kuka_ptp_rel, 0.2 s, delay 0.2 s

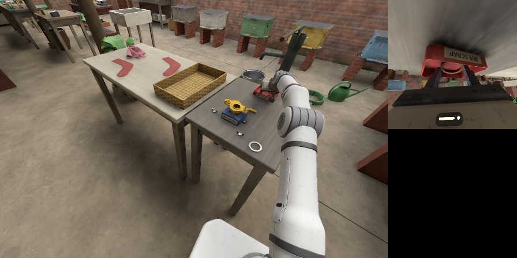R joints -11 62 40 7 35 -10, 935 189 28, 66 20 -72, -29 96 0, 55. Torso joints 303. Base. Camera -6 189 536, 61 34 -72, 49 -87 0

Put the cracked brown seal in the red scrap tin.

PTP_REL {A1 0.12, A2 0.04, A3 0.04, A4 0.70, A5 -0.05, A6 -0.36}
GRIP(69.9)
